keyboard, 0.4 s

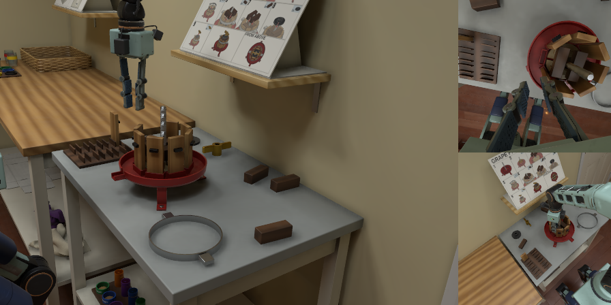R -236 322 1145, 0 100 0, 89 0 -45, 26. Base. Camera 550, 2 37 93, 100 -5 0

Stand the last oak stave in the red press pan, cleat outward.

> a28 r7 w56 e28
